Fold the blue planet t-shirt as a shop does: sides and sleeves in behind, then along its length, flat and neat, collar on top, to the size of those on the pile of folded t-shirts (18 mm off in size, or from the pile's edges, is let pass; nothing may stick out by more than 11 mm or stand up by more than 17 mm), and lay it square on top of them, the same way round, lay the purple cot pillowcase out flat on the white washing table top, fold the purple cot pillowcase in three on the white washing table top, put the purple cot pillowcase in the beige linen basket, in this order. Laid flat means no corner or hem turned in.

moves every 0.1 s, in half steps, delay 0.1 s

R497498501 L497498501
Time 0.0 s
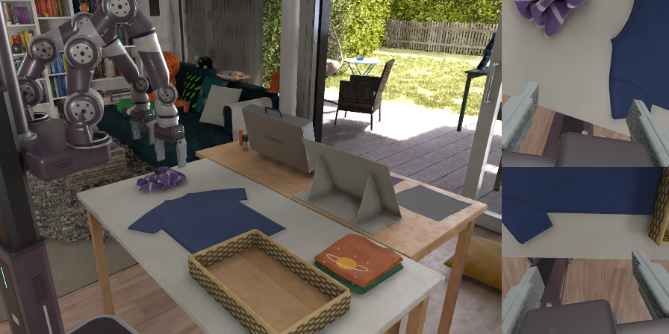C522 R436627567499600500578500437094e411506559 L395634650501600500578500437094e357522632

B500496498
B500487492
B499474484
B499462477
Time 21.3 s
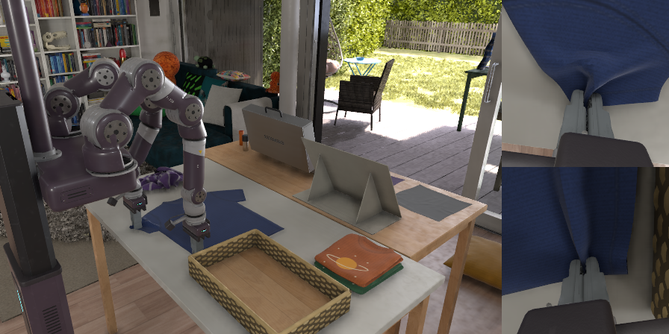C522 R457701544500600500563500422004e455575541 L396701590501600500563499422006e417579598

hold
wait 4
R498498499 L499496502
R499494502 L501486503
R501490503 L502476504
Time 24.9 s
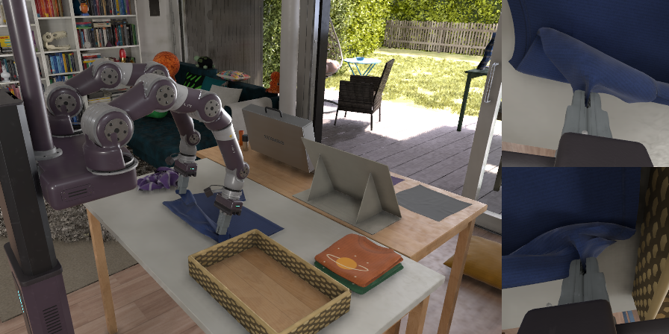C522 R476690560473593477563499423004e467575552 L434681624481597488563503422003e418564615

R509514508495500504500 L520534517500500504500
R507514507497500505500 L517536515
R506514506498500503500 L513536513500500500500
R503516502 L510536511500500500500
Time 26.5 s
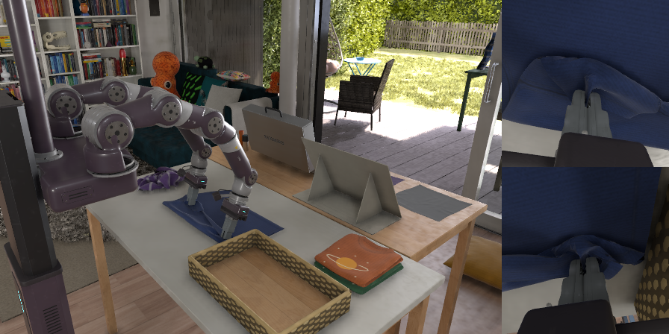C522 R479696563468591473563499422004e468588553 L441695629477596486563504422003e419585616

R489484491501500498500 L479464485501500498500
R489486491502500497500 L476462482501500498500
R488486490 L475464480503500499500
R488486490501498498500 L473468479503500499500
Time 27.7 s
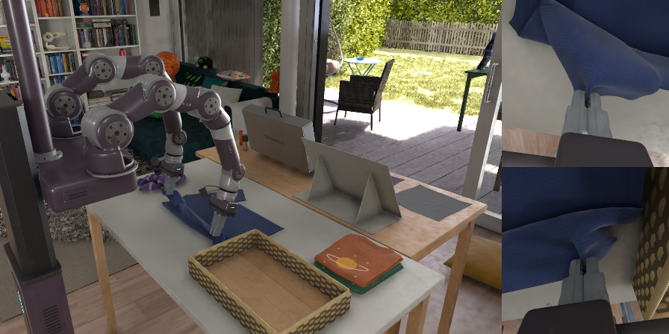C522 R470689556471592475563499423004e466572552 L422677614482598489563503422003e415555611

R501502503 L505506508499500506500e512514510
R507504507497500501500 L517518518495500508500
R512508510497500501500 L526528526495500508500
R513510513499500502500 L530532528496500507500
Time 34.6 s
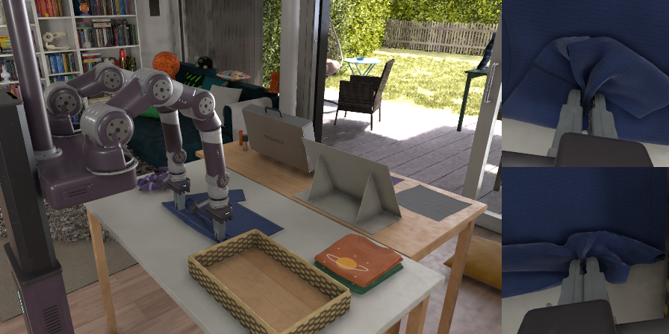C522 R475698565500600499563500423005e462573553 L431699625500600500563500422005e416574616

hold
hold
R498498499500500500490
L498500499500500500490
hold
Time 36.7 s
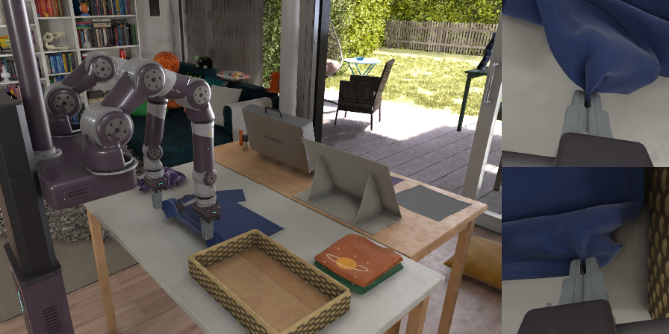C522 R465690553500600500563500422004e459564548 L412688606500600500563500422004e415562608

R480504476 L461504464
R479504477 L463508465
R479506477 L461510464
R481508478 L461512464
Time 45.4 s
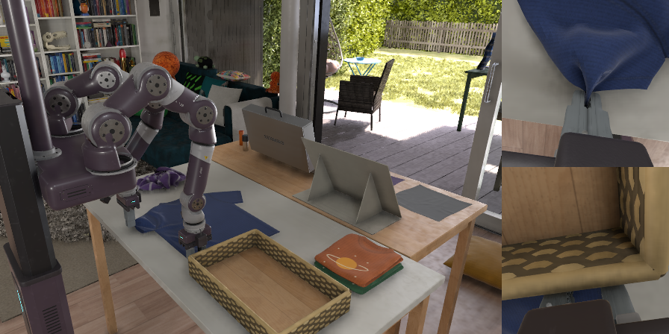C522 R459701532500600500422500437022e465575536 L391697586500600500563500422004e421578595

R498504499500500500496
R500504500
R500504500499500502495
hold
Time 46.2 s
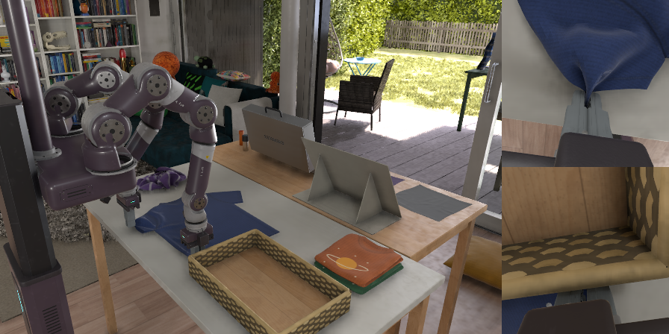C522 R460701533500600500422500437004e465575537 L391697586500600500563500422004e421578595

R500504500
R502504501
hold
R502504501
hold
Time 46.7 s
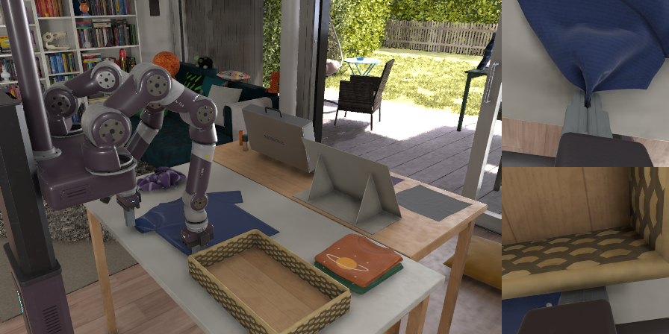C522 R460701533500600500422500437004e465575537 L391697586500600500563500422004e421578595

hold
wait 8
L498516499
L497530498
L497520498
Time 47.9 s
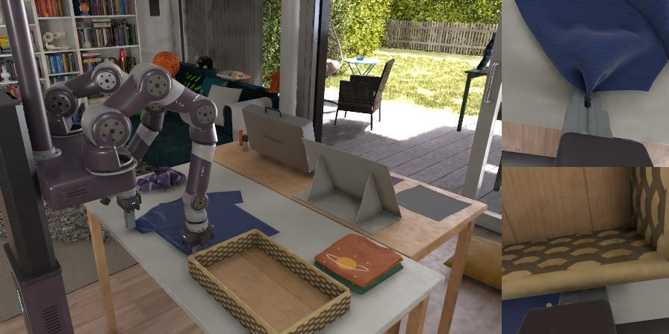C522 R460701534500600500422500437004e465575537 L391700586500600499563500422004e421580595

hold
hold
hold
L500500500500500500510
L500500500500500500504
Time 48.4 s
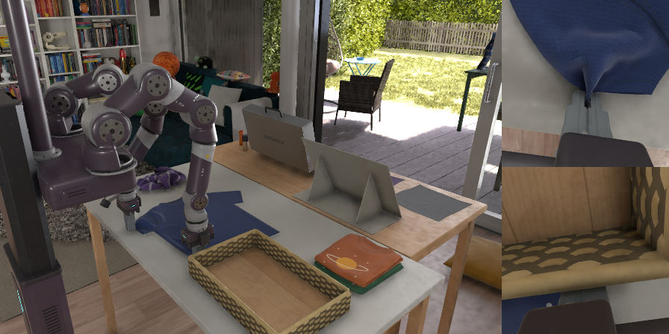C522 R460701534500600500422500437004e465575537 L391701586500600500563500422004e421583595

hold
hold
L498500499500500500507
hold
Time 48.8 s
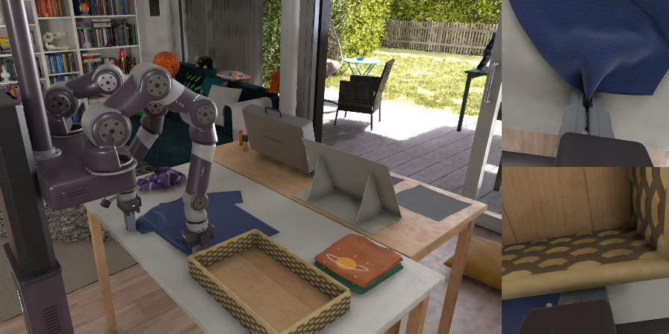C522 R460701534500600500422500437004e465575537 L391701586500600500563500422007e421583595

hold
hold
L500498500500500500508
hold
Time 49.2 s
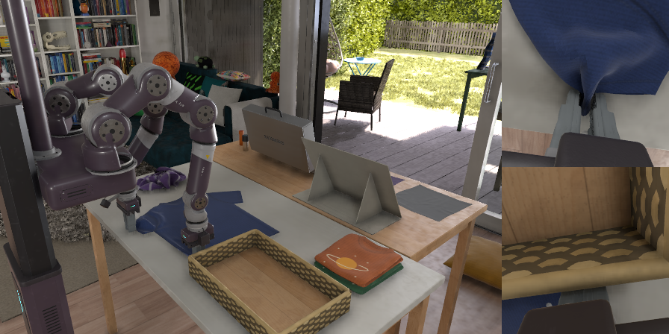C522 R460701534500600500422500437004e465575537 L391701586500600500563499422014e421583595

L498500499500500500507
L498500499
L500500500500500500507
hold
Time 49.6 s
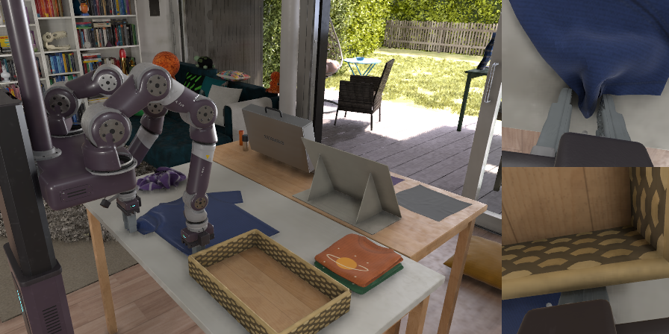C522 R460701534500600500422500437004e465575537 L391701586500600499563499422029e421583595

hold
L498498499
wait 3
L500488500500504500500
L500474500500508500500
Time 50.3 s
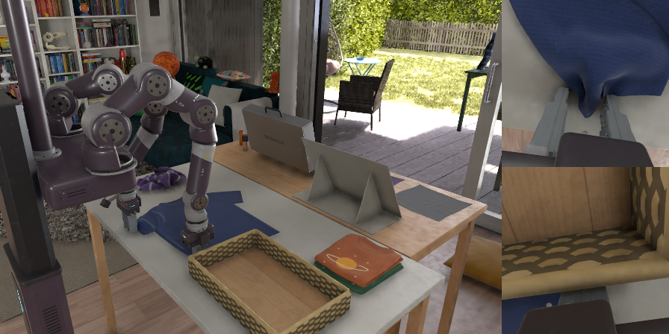C522 R460701534500600500422500437004e465575537 L391701586500600499563499422036e421583595

L498468499500514500500
L498468499500518500500
L500472500500524500500
L500480500500530500500
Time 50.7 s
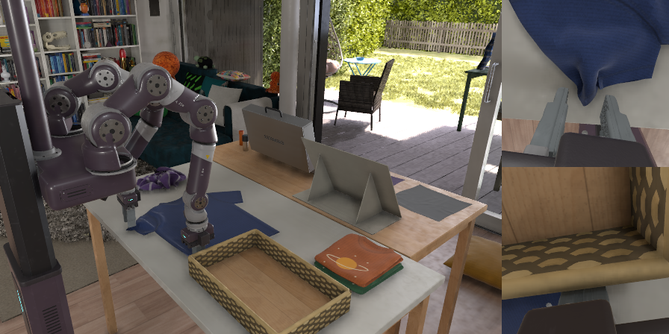C522 R460701534500600500422500437004e465575537 L391693586500600499550499414036e421575595

L501484498500532500500
L501486498500532500500
L501488498500532500500
L499490497500532500497
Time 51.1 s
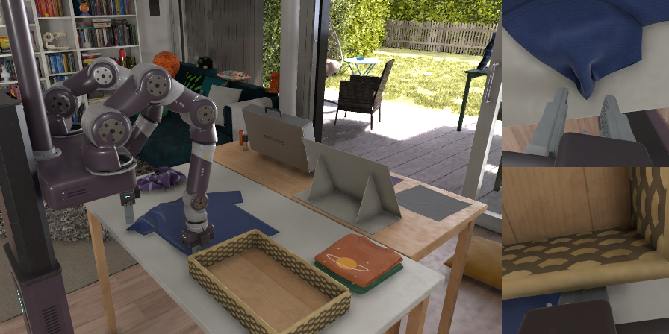C522 R460701534500600500422500437004e465575537 L391690586500600500527500404036e421571594

L501490498500532500500
L501490498500532500500
L501492498500532500500
L499494497500532500500
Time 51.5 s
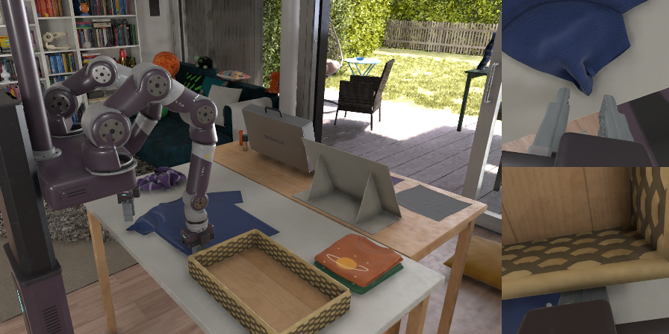C522 R460701534500600500422500437004e465575537 L392688586500600500506500400033e421570594

L501494498500532500500
L501496498500532500500
L502498497500528500500
L502498497500526500500
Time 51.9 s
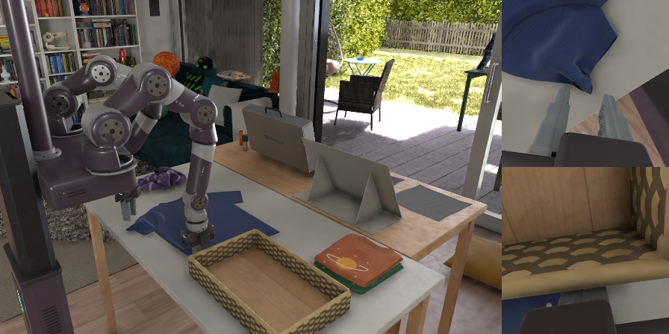C522 R460701534500600500422500437004e465575537 L392688585500600500481500402033e421568593

L501498498500520500500
L500498500500514500500
hold
hold
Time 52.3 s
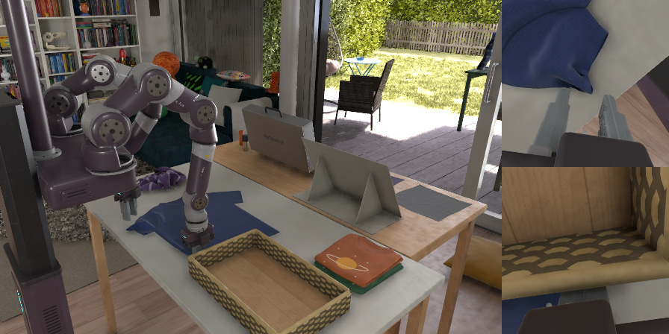C522 R460701534500600500422500437004e465575537 L392687585500600500468500405033e421568592

hold
hold
L500500500500494500500
L500500500500488500500
L501500503500480500500
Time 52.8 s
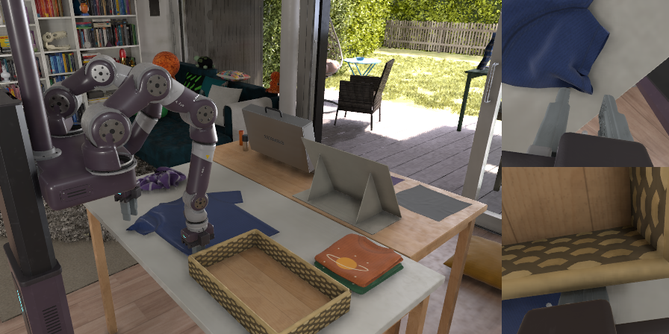C522 R460701534500600500422500437004e465575537 L392687585500600500471500404033e421568592

L501500503500474500500
L502500504500470500500
L502502504500468500500
L501504506500466500500
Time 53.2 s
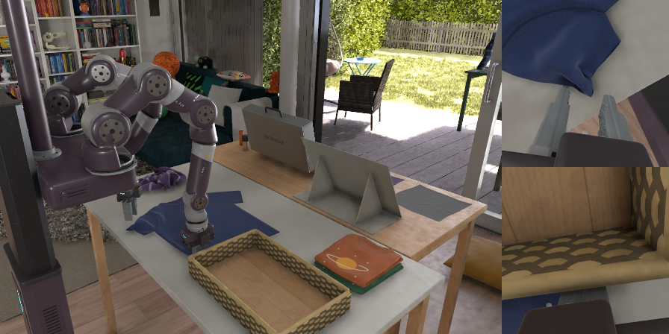C522 R460701534500600500422500437004e465575537 L393688586500600500491499400033e421568593

L501504506500466500497
L502506504501466498500
L502506504501466498500
L501506506500466500500
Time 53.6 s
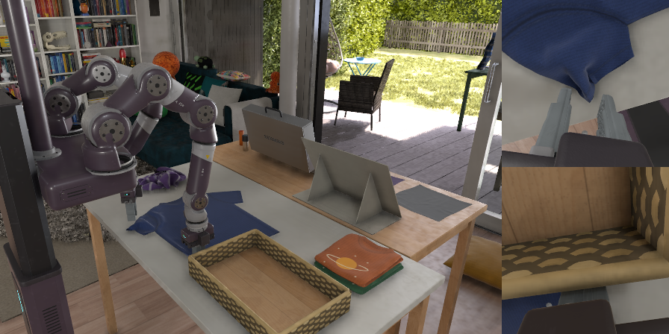C522 R460701534500600500422500437004e465575537 L393689587500600500517500402030e421569595

L501508506500466500500
L501510506502466501500
R500504500 L501512506502468501500
L502514504500468500500
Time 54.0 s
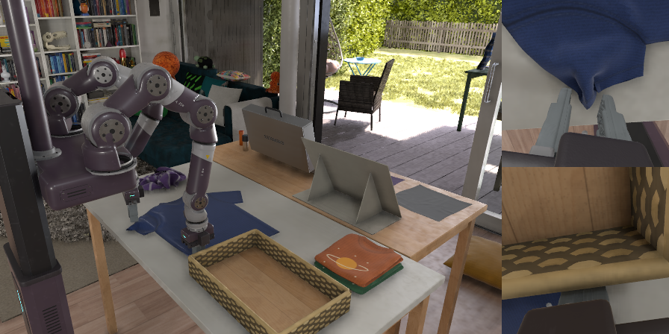C522 R460701534500600500422500437004e465575537 L394691589500600500543500410030e421571596

L504516505500470500500
L501526506500478500500
L500536504500486500500
L501534503500490500500
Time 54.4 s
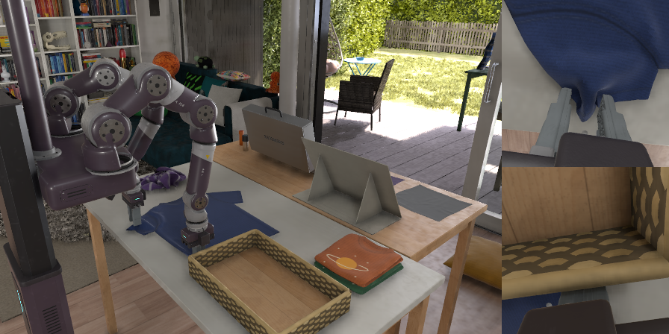C522 R460701534500600500422500437004e465575537 L395697590500600500560500420030e420575598

L501526503501494498500
L499514502501496498500
L498502499
hold
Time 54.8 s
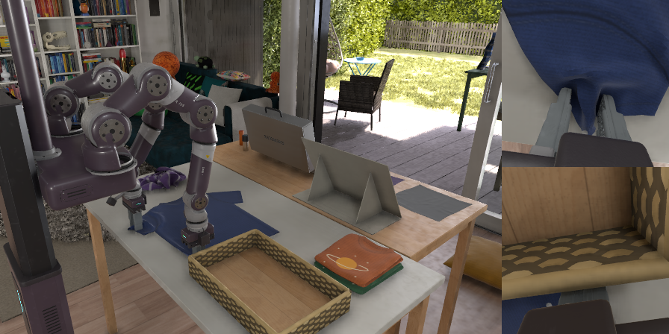C522 R460701534500600500422500437004e465575537 L395701590501600500563500423030e420580599

hold
hold
L498502499500500500506
hold
hold
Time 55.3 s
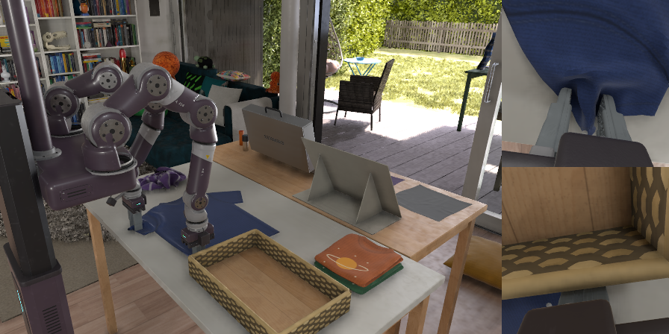C522 R460701534500600500422500437004e465575537 L395701590501600500563499423031e420580599

hold
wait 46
L498502499500502500505
hold
L500502500499500502506
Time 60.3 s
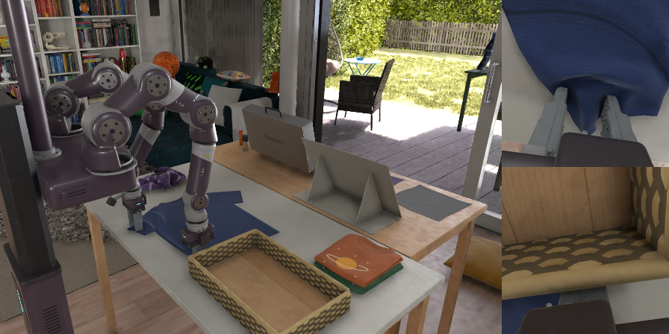C522 R460701534500600500422500437004e465575537 L395701590501600500563499422041e420580599

hold
L500502500500500500506
hold
L500502500502500501506
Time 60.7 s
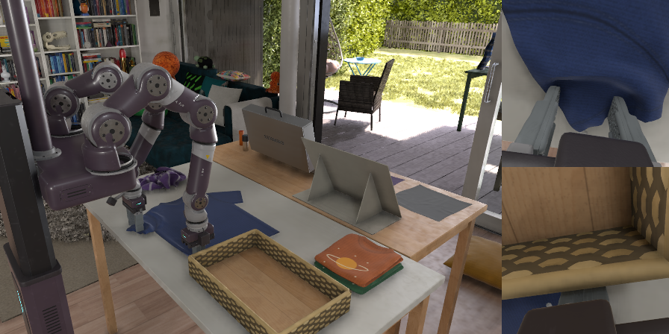C522 R460701534500600500422500437004e465575537 L395701590500600499563499423052e420580599

hold
L498502499500500500506
hold
L498502499500502500506
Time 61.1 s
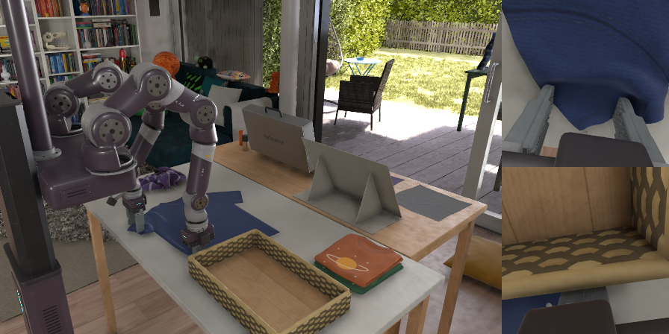C522 R460701534500600500422500437004e465575537 L395701590500600500563500423064e420580599

hold
hold
hold
L498490499500504500496
L498476499500508500490
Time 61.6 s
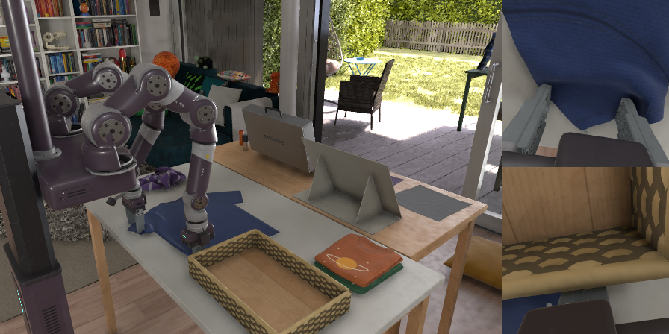C522 R460701534500600500422500437004e465575537 L395701590500600500563499422070e420580599

L498468499500514500500
L495468497500520500496
L496474495500526500500
L498480496500530500496
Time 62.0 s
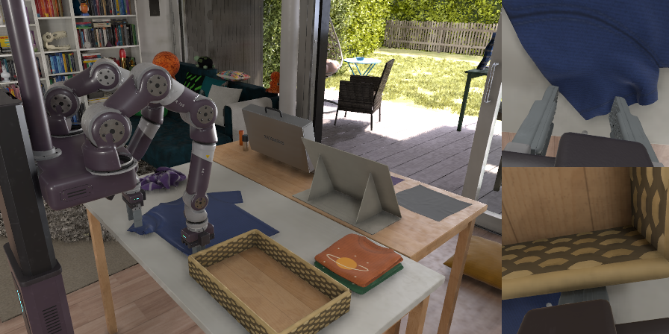C522 R460701534500600500422500437004e465575537 L394695590500600499555499416056e420575599

L498484496500532500500
L496488495500532500496
L496488495500532500500e507494493
L496488495500532500496
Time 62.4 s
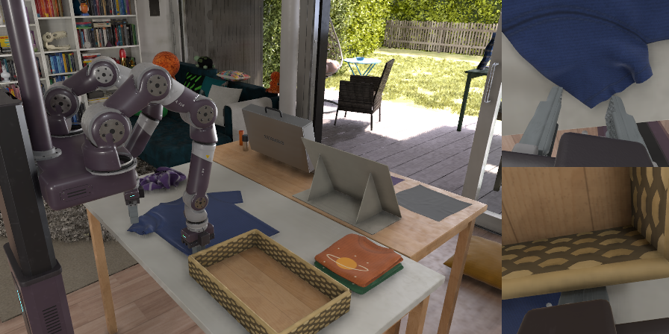C522 R460701534500600500422500437004e465575537 L394692589500600499533499406048e420571598

L494490494500532500500
L494492494500532500497
L495492492500532500500
L495494492500532500496
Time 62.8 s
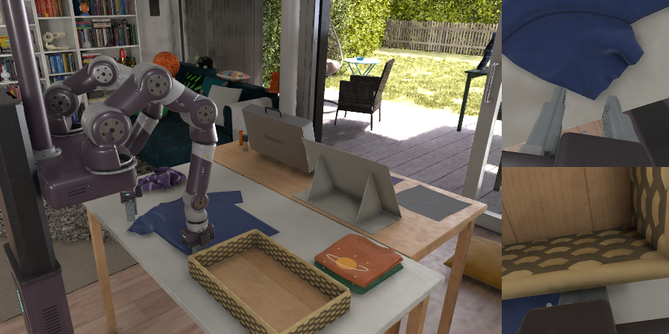C522 R460701534500600500422500437004e465575537 L393689588500600500508500400041e421570597

L496496495500532500500
L496496495500530500497
L495496492500528500500
L495498492500526500500
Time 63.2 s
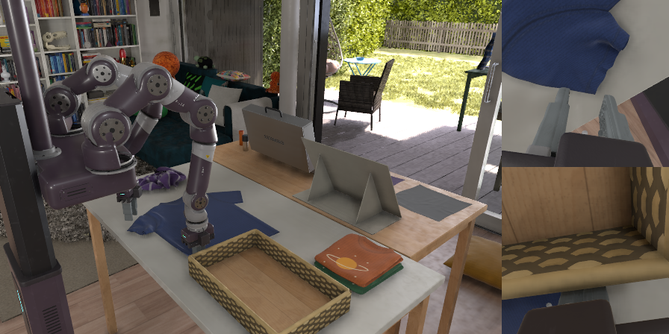C522 R460701534500600500422500437004e465575537 L392688587500600500484500401034e421569595

L496500495500520500500
L498500496500514500500
hold
L500498500500502500500
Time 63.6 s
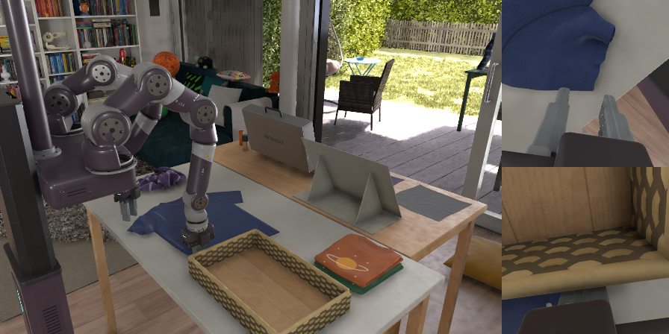C522 R460701534500600500422500437004e465575537 L392688586500600500468500405034e421569593

hold
hold
L499506497500498500497
L500512496
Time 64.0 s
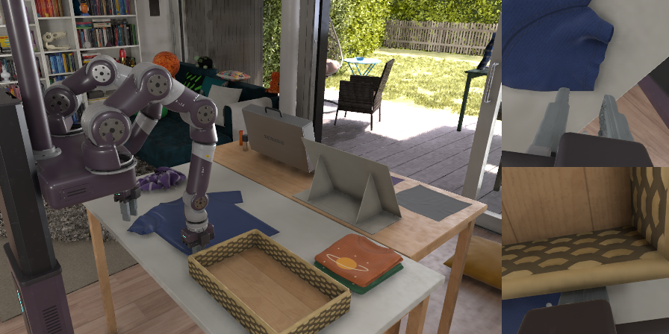C522 R460701534500600500422500437004e465575537 L392688586500600500467500405034e421569593

L501518494
L503524492500498500500
L503530495
L502534497500498500500
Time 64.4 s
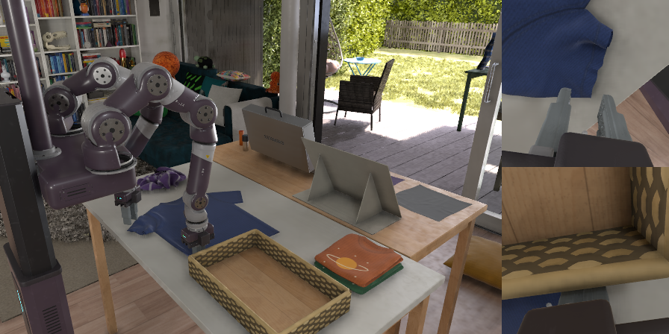C522 R460701534500600500422500437004e465575537 L392692584500600500469500405031e422573591

L499532497
L498526499
L498520499
L498514499
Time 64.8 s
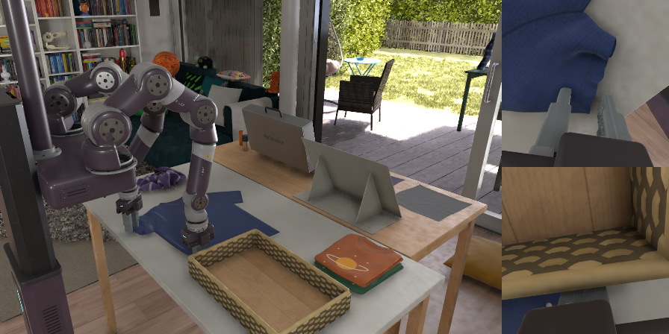C522 R460701534500600500422500437004e465575537 L393700584499600500470500405031e422580590

L497508501
hold
hold
hold
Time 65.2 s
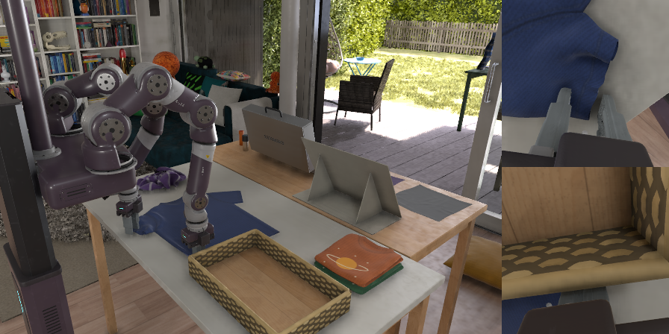C522 R460701534500600500422500437004e465575537 L393701584500600500469500405030e422582590

L499504502500498500494
L499504502500498500490
L499504502
L501504503497500501496
L500504504
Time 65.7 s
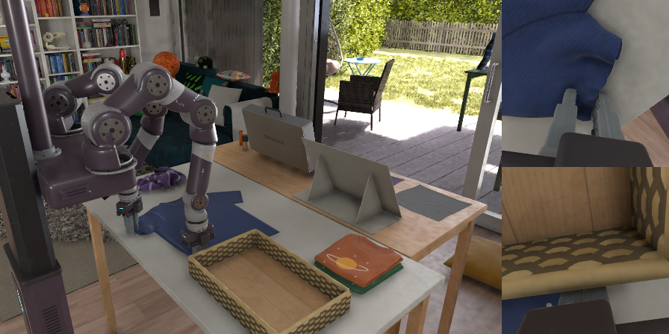C522 R460701534500600500422500437004e465575537 L393701584500600500470500405020e422582590

L500504504500500500496
L500504504
L501504503500500500497
L502504504
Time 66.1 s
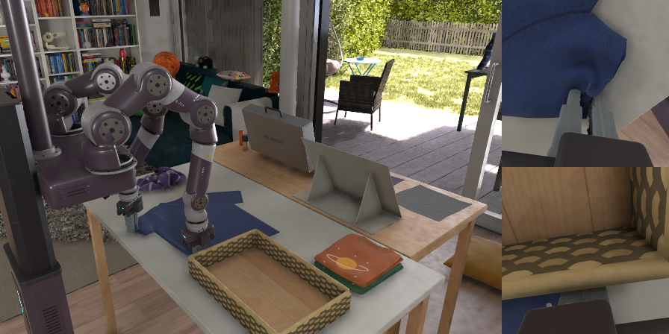C522 R460701534500600500422500437004e465575537 L393701585500600500470500405009e421582592

L501504506500500500497
hold
L501504503
L501504506
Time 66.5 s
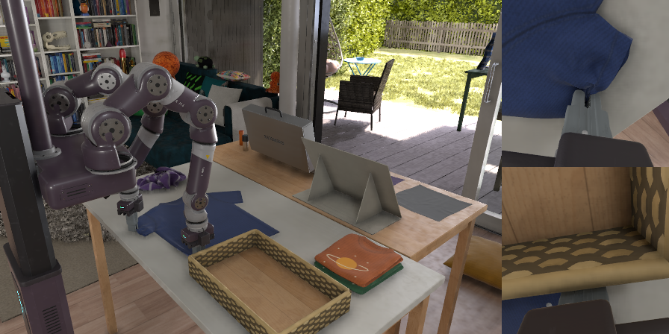C522 R460701534500600500422500437004e465575537 L393701586500600500470500405004e421582593

hold
L501504503
hold
hold
hold
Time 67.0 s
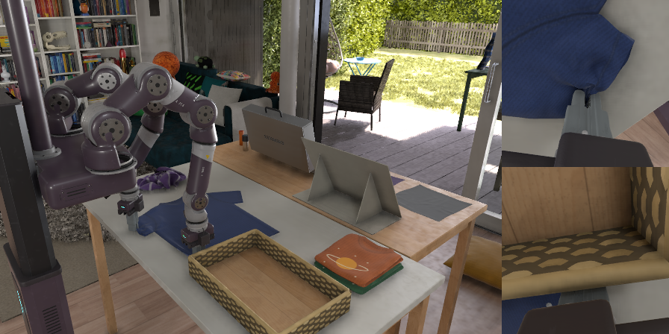C522 R460701534500600500422500437004e465575537 L394701586500600500470500405004e421581594

R500500500 L501494503
R500494500 L501482503
R501488503 L499470502
R501482503500500500495 L499460502
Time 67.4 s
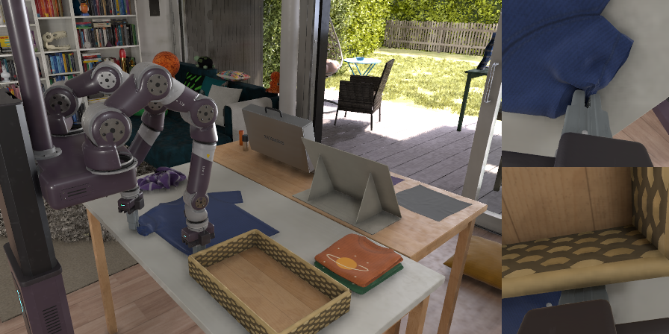C522 R460701534500600500422500437004e465574537 L394699587500600500470500405004e421580594

R501480503 L501454503500502500500
R504480505 L504452505499504502500
R506480506498500503500 L510454511498508503500
R507480507497500505500 L517456515498512503500
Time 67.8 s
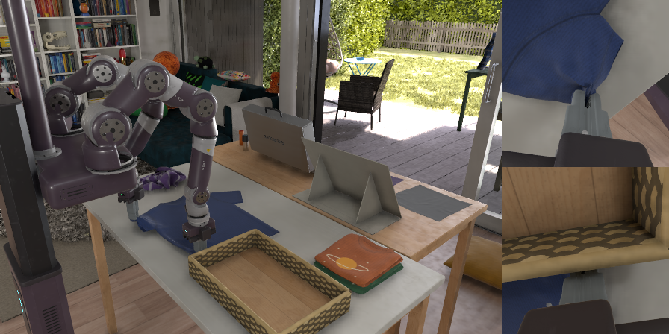C522 R462696535499600499422499437003e465569537 L395687588499600499467499406004e420566596

R509482508497500505500 L522458518498514503500
R509484508497500505500 L525460520498516503500
R509484508497500505500 L527460521498516503500
R509484508497500505500 L527462524498516503500
